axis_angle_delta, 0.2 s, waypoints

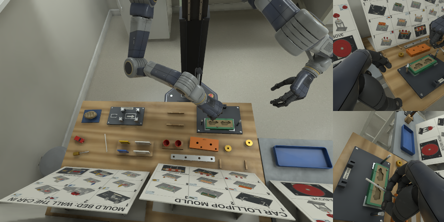R 443 76 923, 0 0 -100, 24 97 0, 0, tips 18 39 106, 20 52 107, 6 44 65, -10 42 57, -22 41 52. L 378 338 975, -1 -59 -81, -97 21 -14, 66, tips 15 -7 124, 24 -87 125, 6 -87 125, -10 -40 66, -21 -39 59. Base. Camera 805 -30 1647, -45 -12 -88, -7 99 -10

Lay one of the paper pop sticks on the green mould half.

right position: -3.3 8.0 -2.5; rotation: 0.03 -0.01 1.00 13.3; thumb: 0.0 0.3 -0.2; index: 0.0 -0.3 -0.2; middle: 0.0 0.0 0.0; ring: 0.0 0.0 0.0; little: 0.1 0.0 0.1
left position: 0.0 0.0 0.0; rotation: 0.53 -0.50 0.69 0.3; gripper: 6.6; thumb: 0.0 0.0 0.0; middle: 0.0 0.0 0.0; ring: 0.0 0.0 0.0; little: 0.0 0.0 0.0
base: 0.1 0.1 0.0
